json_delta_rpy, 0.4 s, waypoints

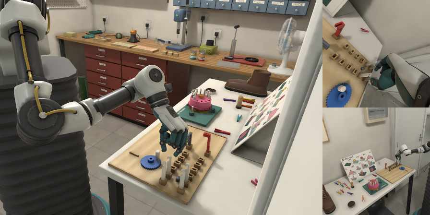R 316 -498 114, -23 -13 -97, 49 -87 0, 13, tips 15 27 124, 15 67 126, 6 43 74, -10 40 66, -21 39 60. Base. Camera -8 -953 535, 47 76 -45, 86 -51 5

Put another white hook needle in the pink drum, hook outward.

{"arm": {"position": {"x": -1.3, "y": -0.7, "z": -12.2}, "rotation": {"roll": 0.1, "pitch": 0.0, "yaw": -2.0}, "thumb": {"thumb_x": 0.6, "thumb_y": 0.0, "thumb_z": 0.0}, "index": {"index_x": 0.7, "index_y": 0.2, "index_z": -0.1}, "middle": {"middle_x": -0.1, "middle_y": 0.7, "middle_z": -0.4}, "ring": {"ring_x": 0.0, "ring_y": 0.0, "ring_z": 0.2}, "little": {"little_x": -0.5, "little_y": -0.1, "little_z": -0.6}}, "base": {"forward": -0.1, "left": 0.0, "turn_left": 0.0}}
